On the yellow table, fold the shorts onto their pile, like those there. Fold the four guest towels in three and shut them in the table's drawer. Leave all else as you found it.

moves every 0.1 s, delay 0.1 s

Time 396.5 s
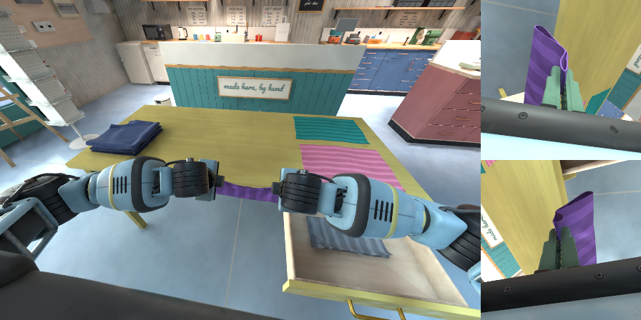C542 R536607333509577564489564424003e605571278 L479607342509577563511436576004e398573297 E508543

B500494500
B500491500
B500488500
B499484500
B499481500
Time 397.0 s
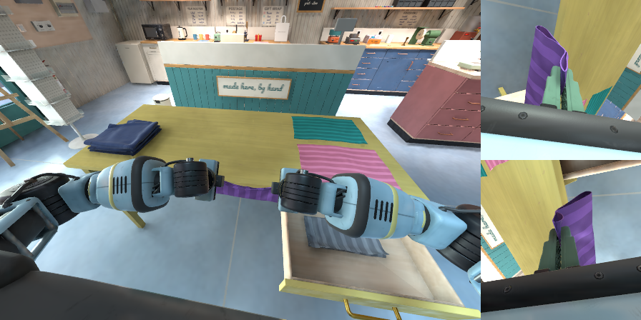C543 R537607333509577564489564424003e606571278 L480607342509577563511436576004e399573297 E509543

B500479500
B500476500
B500474500
B499472500
B499469500
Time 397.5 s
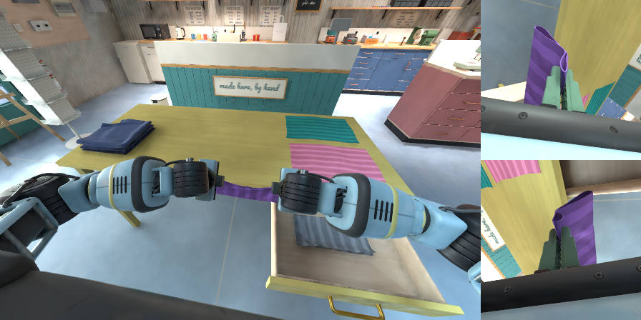C543 R537607333509577564489564424003e607571277 L480607342509577563511436576004e400573297 E509543

B500467500
B500466500
B500465500
B499464500
B499462500
